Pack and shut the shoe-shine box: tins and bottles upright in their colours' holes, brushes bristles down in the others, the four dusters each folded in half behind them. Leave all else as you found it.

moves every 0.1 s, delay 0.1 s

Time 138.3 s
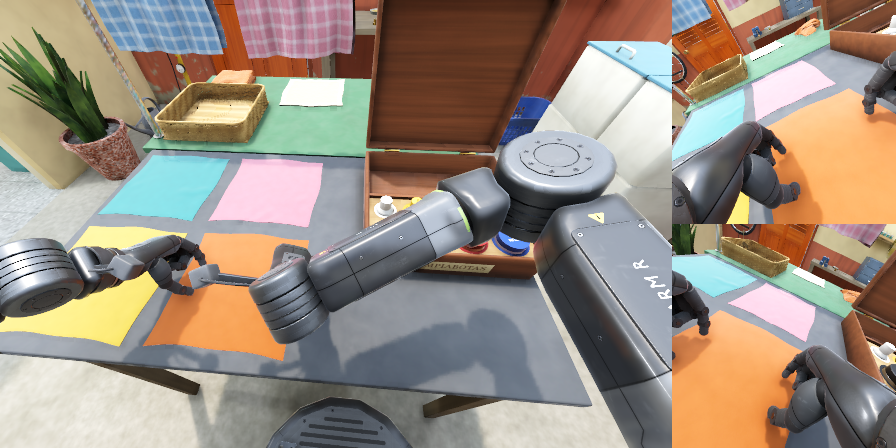C550 R472614309473596504508499600029t515516624i515577626m506543574r490540566l479539560e557550304 L429614314528596499492502400029t515484625i515423625m506457575r490460566l479461559e362553231 E505542

R501504499 L500503500
L501501500
hold
hold
hold
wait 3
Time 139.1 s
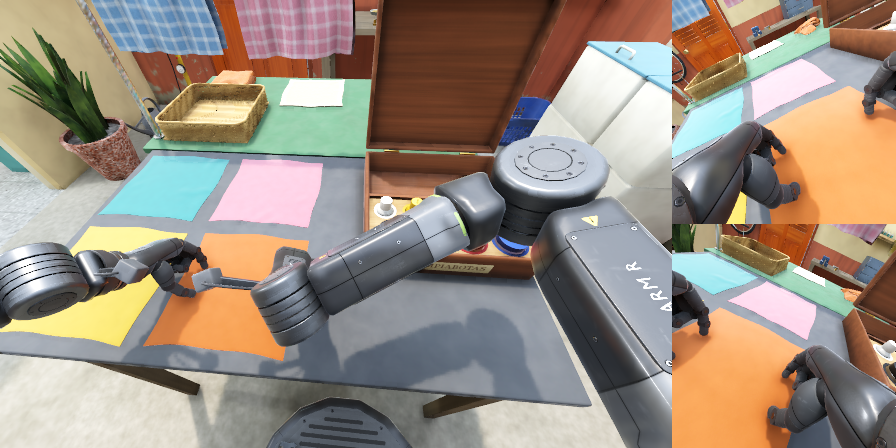C550 R472616309473596504508499600029t515516624i515577626m506543574r490540566l479539560e556551304 L429616314528596500492502400029t515484625i515423625m506457575r490460566l479461559e362553232 E505542

L502499500
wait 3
R501500500 L500500499
R501501500 L500501499
R501503500 L500502499
R501504499 L500503499
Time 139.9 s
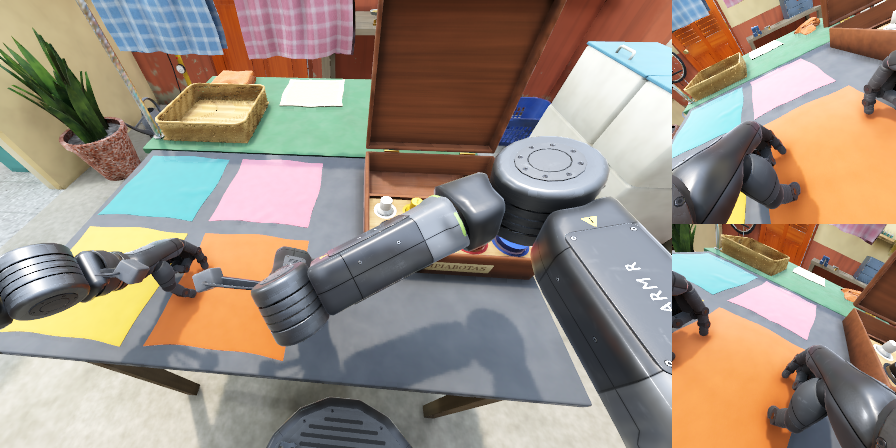C550 R472616309473596504508499600029t515516624i515577626m506543574r490540566l479539560e556551304 L429616314528596500492502400029t515484625i515423625m506457575r490460566l479461559e362553232 E505542

R501503499 L500503499
L500503499
R500502500
hold
Rt500499500
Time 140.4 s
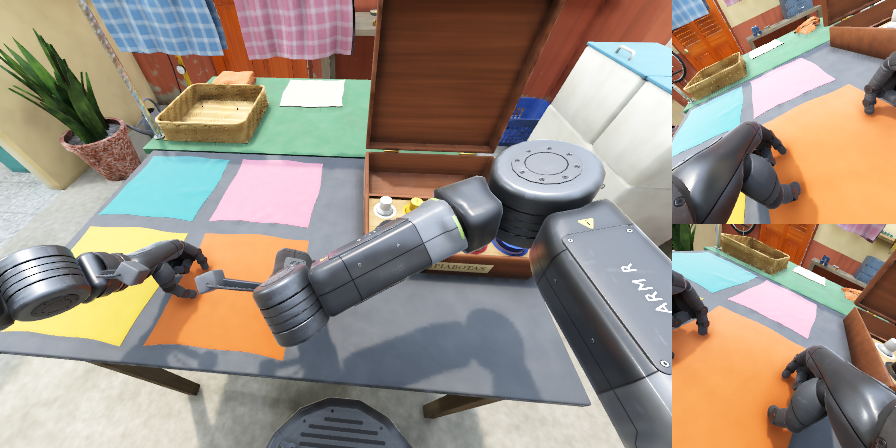C550 R471618309473596504508499600028t515517624i515577626m506543574r490540566l479539560e556552304 L428617314528596500492502400029t515484624i515423625m506457575r490460566l479461559e362553233 E505542

hold
Rt500502500i500497500 Lt500497500i500503500
Rt500504501i500495500 Lt500495500i500505500
Ri500495500 Li500505500
Rt500505500i500495500 Li500505500
R501502501501500500500t501505500i500494500 Lt500495500i500505500
Rt501506500i500494500 Li500505500
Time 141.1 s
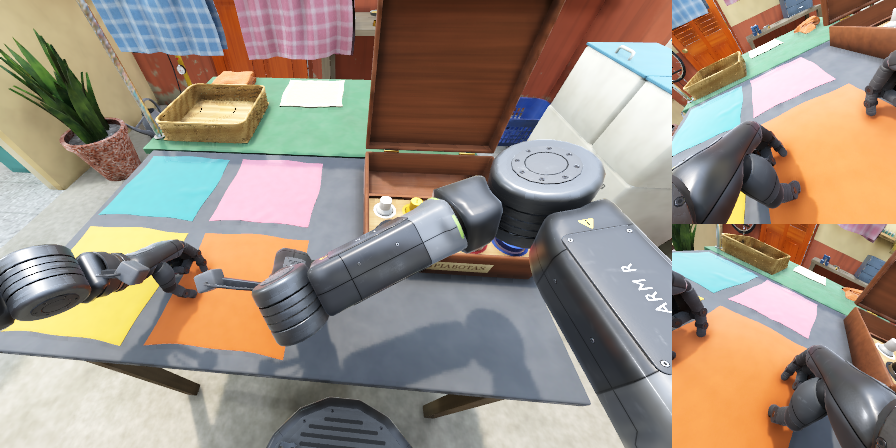C550 R471618309473596503508499600024t515518625i515572626m506543574r490540566l479539560e556552305 L428617314528596499492502400025t516482625i515428626m506457575r490460566l479461559e362553233 E505542

Ri500494500 Lt500495500i500506500
Rt500507500i500494500 Lt500494500i500506500
Rt500508499i500494500 Li500506500
Rt500509499i500494500 Lt499493500i500506500
Rt500509499i500494500 Lt499492500i500506500
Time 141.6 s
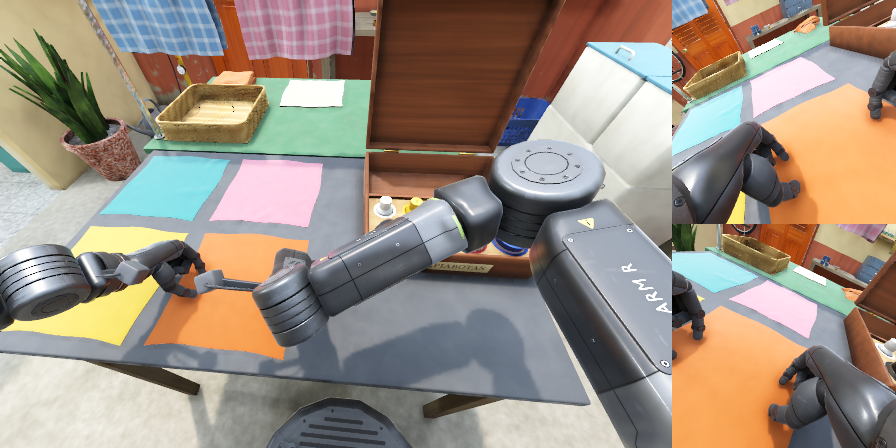C550 R471617309472596503508499600018t515519625i516563626m506543574r490540566l479539560e556552305 L428617314528596499492501400020t516481625i515437626m506456575r490460566l479461559e362553233 E505542

Rt500509499i500494499 Li501506500
Ri501493499 Lt500490499i501506500
Rt500509499i501494500 Lt500494499i501506500
Li501506499
Rt500509499i500495499 Lt500494499i501507498
